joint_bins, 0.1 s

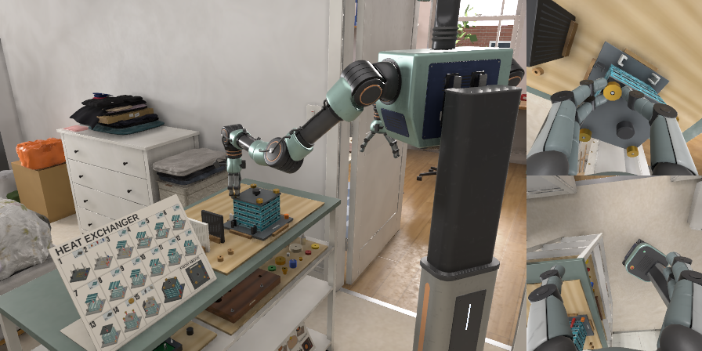R joints 36 -9 77 -9 -113 148, 582 -169 227, -1 0 -100, -83 -56 1, 126, tips 0 -80 143, 12 78 144, -12 79 144. L joints 28 32 65 29 -96 140, 532 494 155, 0 0 -100, 89 -46 1, 17, tips 0 17 146, 12 -18 147, -12 -17 147. Torso joints 917. Base. Camera -940 847 759, 90 -28 -33, -31 -95 -3

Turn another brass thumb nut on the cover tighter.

128 128 128 128 128 128 255 128 128 128 128 128 128 128 128 128 128 128 128 128 128 128 0 128 123 125 128 132 127 128 132 126 128 128 128 128
